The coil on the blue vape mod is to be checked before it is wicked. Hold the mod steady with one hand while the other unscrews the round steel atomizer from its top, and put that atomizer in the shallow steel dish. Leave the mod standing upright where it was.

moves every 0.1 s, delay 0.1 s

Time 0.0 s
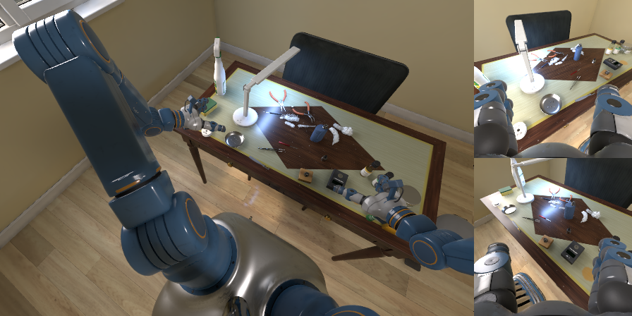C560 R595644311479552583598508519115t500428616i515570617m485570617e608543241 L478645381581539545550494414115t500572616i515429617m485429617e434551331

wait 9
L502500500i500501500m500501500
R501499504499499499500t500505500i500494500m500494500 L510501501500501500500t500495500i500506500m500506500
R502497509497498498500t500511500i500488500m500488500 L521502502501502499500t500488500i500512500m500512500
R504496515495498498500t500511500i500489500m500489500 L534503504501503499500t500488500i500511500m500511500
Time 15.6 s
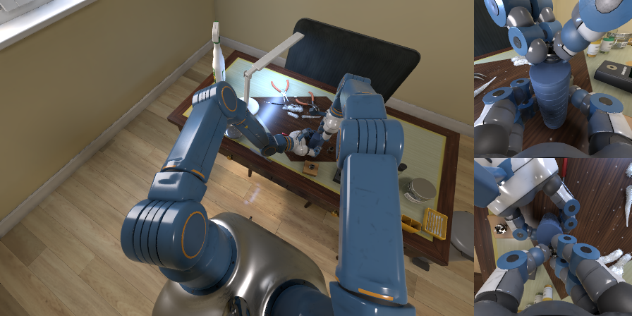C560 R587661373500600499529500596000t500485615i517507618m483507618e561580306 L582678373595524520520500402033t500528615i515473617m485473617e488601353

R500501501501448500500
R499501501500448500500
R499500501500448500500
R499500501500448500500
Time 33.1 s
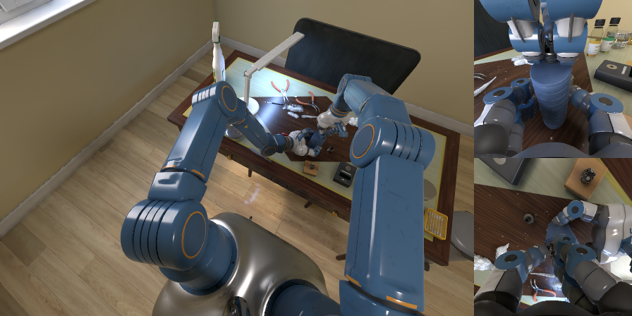C560 R587660374500600500402500483004t500482616i516509620m484508620e569578303 L582678373595524520520500402033t500528615i515473617m485473617e487601353

R500500500500447500500
R500500499500456500500 Li500516492m499517492
R500501499500469500500
R500500500500484499500
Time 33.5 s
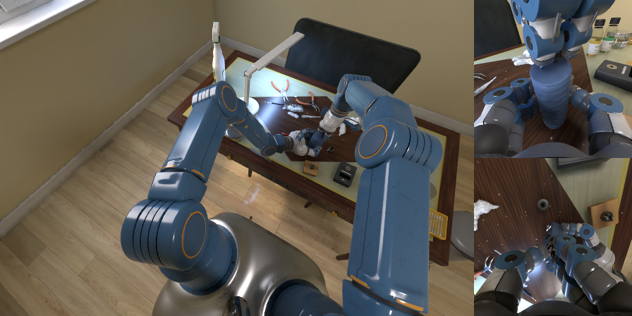C560 R587660374499600500436500423004t500482616i516509620m484508620e573579302 L582678373595524520520500402033t500528615i515474617m485473617e487601353

R500500500500495499500
R500501500500499500500
hold
hold
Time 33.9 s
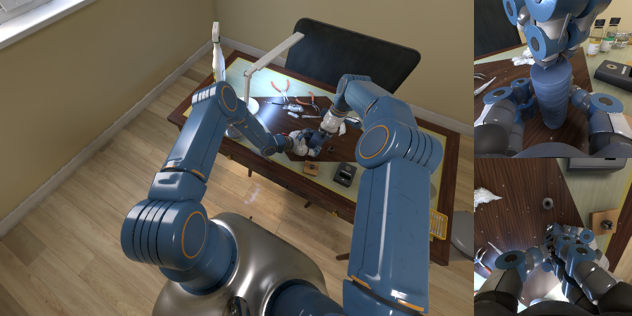C560 R587660374500600500444500417004t500482616i516509620m484508620e573579302 L582678373595524520520500402033t500529615i515474617m485473617e487601353

R500499499
Rt500501500i499500500m501500500
R500499500t500499500i500501500m500501500
R500499500500502500500t500499500i500503498m500503498
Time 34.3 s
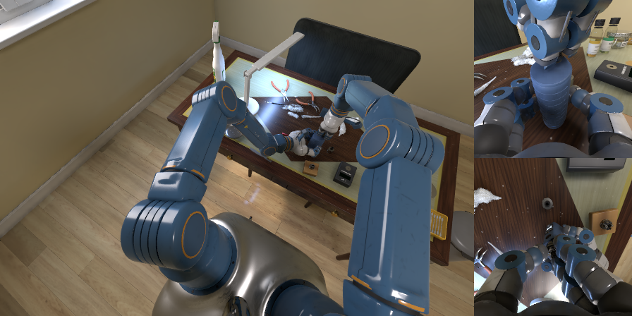C560 R587660374500600500444500417005t500482616i516510620m484508620e573579302 L582678373595524520520500402033t500529615i515474617m485473617e487601353

R499500500500514500500t500498500i500500496m500500496
R500500500500528500500t500497500i500503497m501503498e492498502
R500499500500541500500t500494500i500510499m501511499
R500499500500550500500t500492500i499514502m501515501
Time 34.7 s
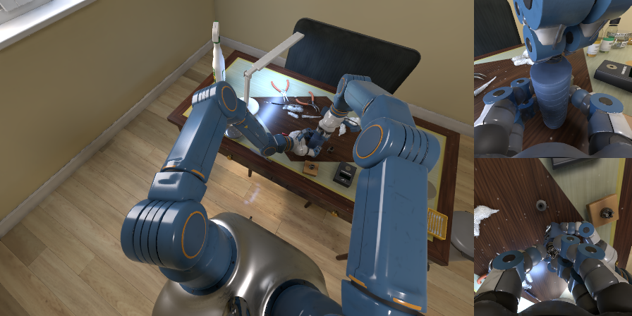C560 R587660374500600500422500437008t500479616i516510617m484509617e571579303 L582678373595524520520500402033t500529615i515474617m485473617e487601353

R500500499500554500500t500495500i499512501
R500500500500555500500t500499500
R500499500500555500500
R500499500500554500500i500502500
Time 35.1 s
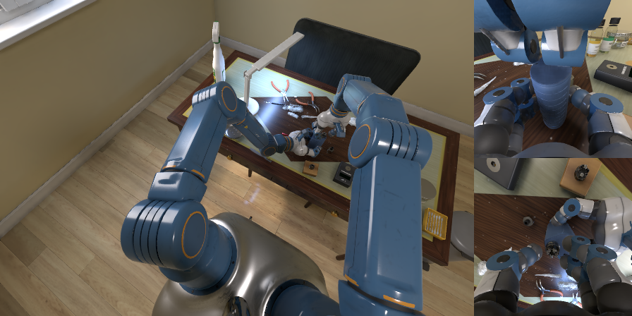C560 R587660374500600500401500513025t500474616i515522618m485521618e568578304 L582678373595524520520500402033t500529615i515474617m485473617e487601353

R500500500500554500500t500501500
R500500500500555500500
R500500500500555500500
R500500499500554500500
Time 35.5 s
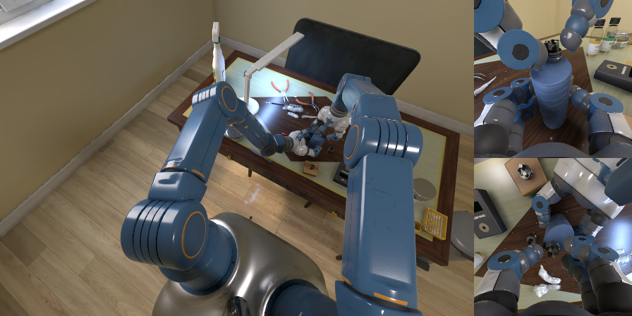C560 R587660374500600500442500582025t500475616i515523618m485523618e566578304 L582678373595524520520500402033t500529615i515474617m485473617e487601353

R500499500500554500500
R500499500500555500500
R500500500500555500500e490503502
R500501499500555500500
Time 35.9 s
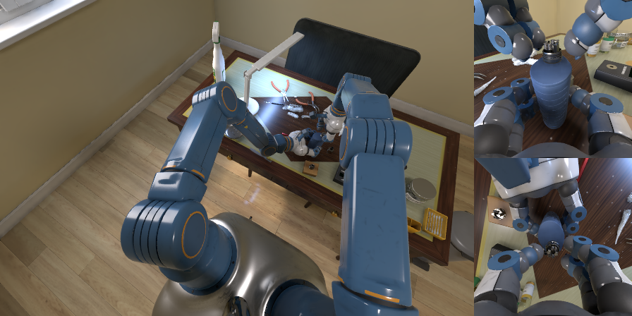C560 R587660374500600500521500598025t500475616i515523618m485523618e563579305 L582678373595524520520500402033t500529615i515474617m485473617e487601353

R500500500500555500500
R500499500500554500500
R500500500500554500500
R500500500500555500500
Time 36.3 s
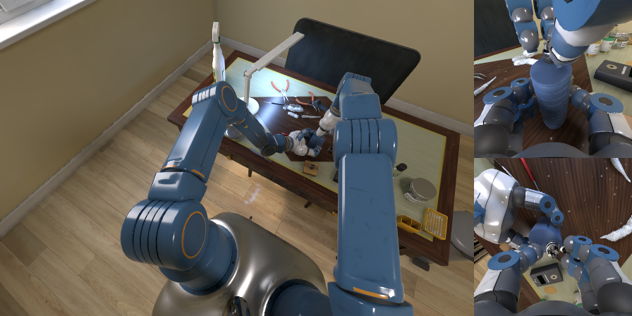C560 R587660374500600500586500551025t500475616i515523618m485523618e559580306 L582678373595524520520500402033t500529615i515474617m485473617e487601353

R500500500500555500500
R500499500500555500500
R499500499500555500500
R499500499500554500500e491503502
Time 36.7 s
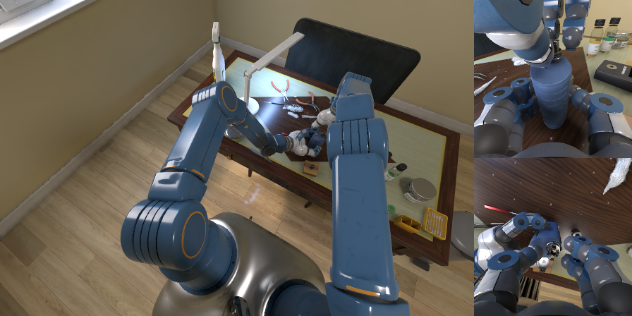C560 R587660374500600500596500471025t500475616i515523618m485523618e558581307 L582678373595524520520500402033t500529615i515474617m485473617e487601353

R500500500500554500500
R500499500500555500500
R500500500500555500500
R500500500500553500500
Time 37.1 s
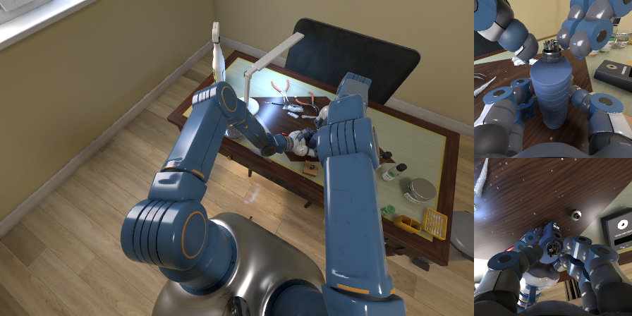C560 R587660374499600500543500410025t500475616i515523618m485523618e555583307 L582678373595524520520500402033t500529615i515474617m485473617e487601353

R500500500500543500500
R500500499500531500500
R500500500500517500500
hold
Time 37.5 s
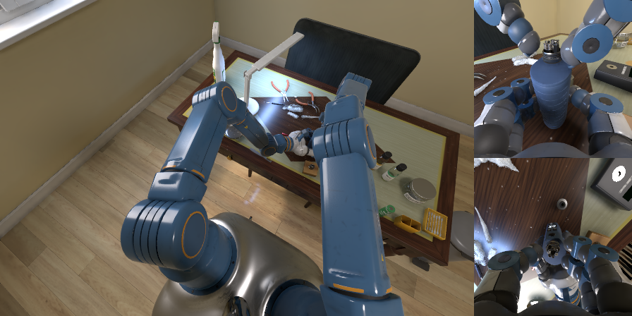C560 R587660374500600500487500401025t500475616i515523618m485523618e553584308 L582678373595524520520500402033t500529615i515474617m485473617e487601353

hold
Li499516493m500517492
R500499499500501500500t500503500i500497500m500496500
R500500499500507500500t500505500i500494500m500494500
R500501500500512500500t500505500
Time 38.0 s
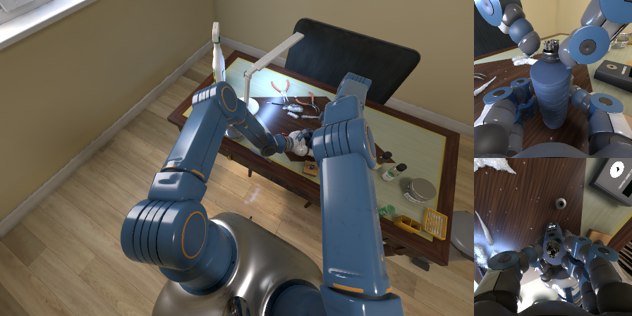C560 R587660374499600500484500401024t500476616i515523618m485522618e553584308 L582678373595524520520500402033t500529615i515474617m485473617e487601353

R500501500500509500500t500505500i500494500m500494500
R500500500500504500500t500505500i500494499m500493500
R500499500i500493501m500492502
Rt500500499i500493502m500492501
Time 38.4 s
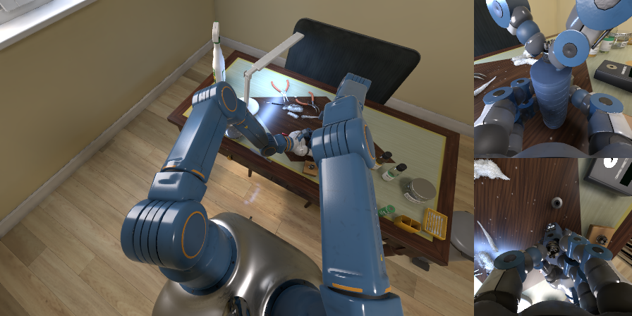C560 R587661374499600500472500404013t500481616i515517618m485516618e553584308 L582678373595524520520500402033t500529615i515474617m485473617e487601353

Rt500499499i500493501m500492499
R500500499500498500500i500493499
R500500500500486500500t500504499i500498498m500498499
R500500500500472500500
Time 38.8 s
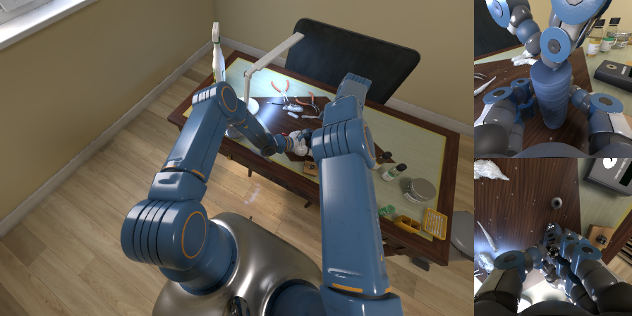C560 R587661374499600500473500404007t500481616i516511620m484509620e553584308 L582678373595524520520500402033t500529615i515474617m485473617e487601353

R500500500500460500500i499499498e500501500
R500500500500451500500i498500499
R499500500500447500500i499499499m501499499
R500500500500446500500
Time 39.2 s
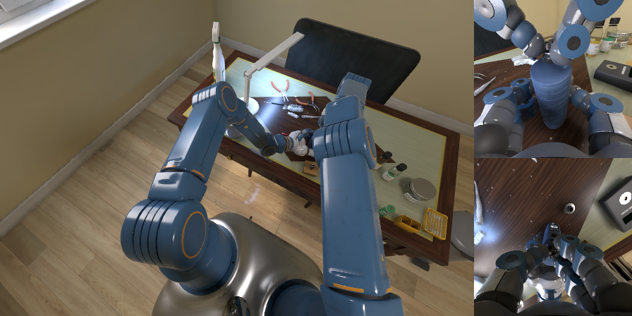C560 R587660374500600500529500404005t500483616i516510618m484509620e554584308 L582678373595524520520500402033t500529615i515474617m485473617e487601353

R500500499500446500500m501498499
R500499499500446500500
R500499500500446500500
R500500500500446500500
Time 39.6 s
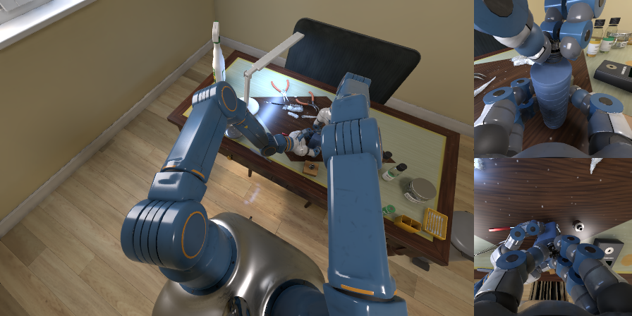C560 R587660374500600499590500456004t500483616i516511618m484509619e556582307 L582678373595524520520500402033t500529615i515474617m485473617e487601353

R500500500501446500500
R501500500500447500500
R501500500500447500500
R500500500500446500500e503498499
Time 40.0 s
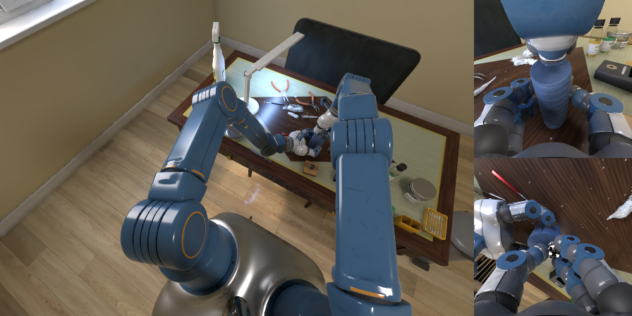C560 R587660374500600500594500534004t500483616i516510618m483509619e559581306 L582678373595524520520500402033t500529615i515474617m485473617e488601353

R500500500500446500500
R500500500500446500500
R500500500500446500500
R500500500500446500500
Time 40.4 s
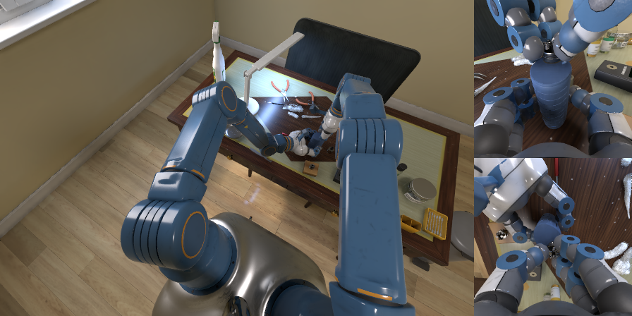C560 R587660374500600500539500592004t500483616i516510618m483509619e561579306 L582678373595524520520500402033t500529615i515474617m485473617e488601353

R500500501500446500500
R499500501500446500500
R499500500500446500500
R500500500500447500500
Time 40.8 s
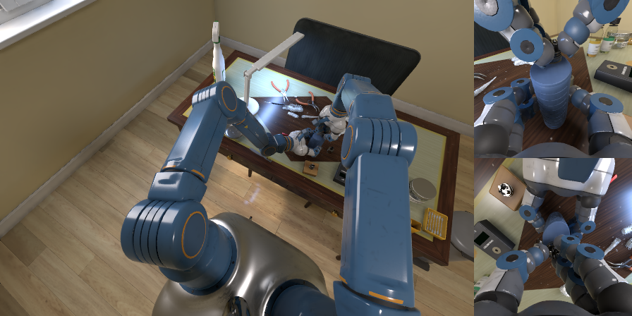C560 R587660374501600500460500592004t500483616i516510618m483509619e564578305 L582678373595524520520500402033t500529615i515473617m485473617e487601353

R499500500500447500500e504500500
R499500500500448500500
R499500500500457500500
R499500500499469500500
